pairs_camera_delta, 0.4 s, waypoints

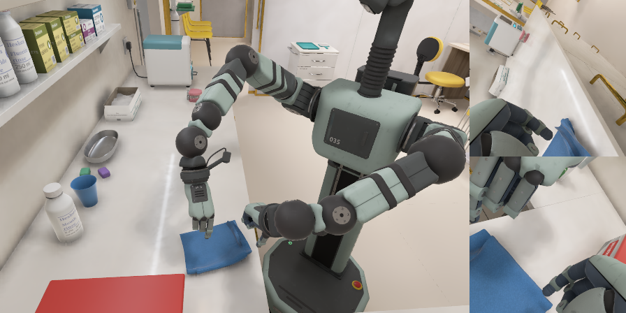R -72 163 684, -9 75 66, 27 65 -71, 30, tips 13 10 105, 13 69 105, 6 36 62, -8 34 56. L 47 180 681, -22 76 62, 31 65 -69, 30, tips 13 -10 105, 12 -68 105, 5 -37 62, -8 -34 55. Camera 610, 4 -83 -56

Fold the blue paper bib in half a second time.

R: position x=-5 y=-76 z=+32 rotation rx=-5.3 ry=+0.9 rz=-1.5 thumb thumb_x=+0 thumb_y=+0 thumb_z=+0 index index_x=+0 index_y=+0 index_z=+0 middle middle_x=+0 middle_y=+0 middle_z=+0 ring ring_x=+0 ring_y=+0 ring_z=+0 | L: position x=+34 y=-38 z=-29 rotation rx=-5.4 ry=+1.5 rz=-3.6 grip=+1 thumb thumb_x=+0 thumb_y=+0 thumb_z=+0 index index_x=+0 index_y=+0 index_z=+0 middle middle_x=+0 middle_y=+0 middle_z=+0 ring ring_x=+0 ring_y=+0 ring_z=+0
